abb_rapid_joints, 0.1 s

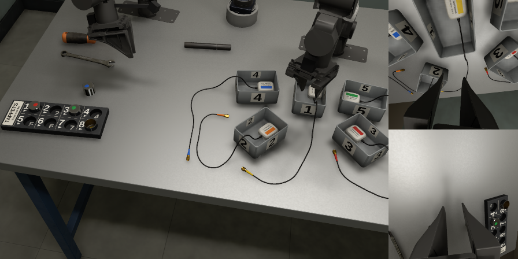R joints 0 -7 123 46 76 75, 356 -219 93, 30 23 -92, 90 25 36, 32. L joints 8 1 107 55 88 -12, 364 259 107, 29 -7 -95, 34 94 3, 36. Camera 1133 224 851, -59 -20 -78, -32 95 -1
T_ROB_R: MoveAbsJ [0.0,-7.0,122.7,46.1,76.4,75.4], vmax, fine, tool0;
T_ROB_R: g_MoveTo 31.9;
T_ROB_L: MoveAbsJ [8.4,0.6,106.7,55.3,88.2,-11.5], vmax, fine, tool0;
T_ROB_L: g_MoveTo 35.6;

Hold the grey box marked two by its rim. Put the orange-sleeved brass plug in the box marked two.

T_ROB_R: MoveAbsJ [5.3,-2.4,119.7,43.8,75.3,63.7], vmax, fine, tool0;
T_ROB_L: MoveAbsJ [7.3,4.2,102.7,58.4,87.4,-3.0], vmax, fine, tool0;
